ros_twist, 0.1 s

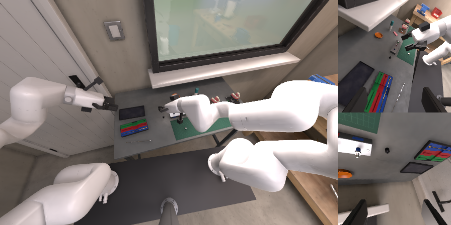R 385 -58 165, 57 47 -67, -49 85 19, 89. L 361 211 260, 12 -78 -62, -83 -42 36, 89. Camera -31 -11 694, 57 -8 -82, -15 -99 0

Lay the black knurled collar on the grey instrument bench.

finished: true
